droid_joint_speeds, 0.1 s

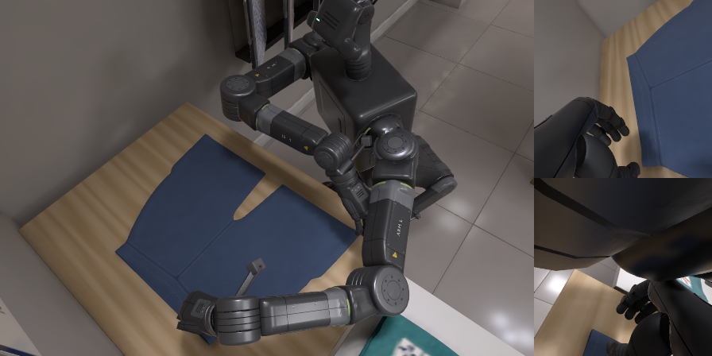R joints 106 -22 -86 100 87 -54 16, 162 280 262, 0 0 -100, -34 94 0, 36, tips 15 22 124, 21 72 126, 4 72 125, -12 73 122, -28 75 109. L joints 83 55 -43 71 90 -87 -34, 592 391 310, 0 0 -100, -71 71 0, 36, tips 15 -21 124, 21 -72 125, 4 -72 125, -13 -73 121, -27 -75 109. Torso joints 182. Base. Camera 504 649 1110, -15 -56 -81, -93 35 -6

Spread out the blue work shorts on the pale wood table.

[0.00, -0.01, 0.00, -0.01, 0.00, 0.00, 0.01, 0.63, 0.000, 0.000, 0.000, 0.000, 0.000, 0.000, 0.000, 0.000, 0.000, 0.000, 0.000, 0.000, 0.000, 0.000, 0.000, -0.01, 0.01, 0.01, 0.01, 0.01, 0.00, 0.00, 0.63, 0.000, 0.000, 0.000, 0.000, 0.000, 0.000, 0.000, 0.000, 0.000, 0.000, 0.000, 0.000, 0.000, 0.000, 0.000, 0.000, 0.012, 0.008, -0.02]
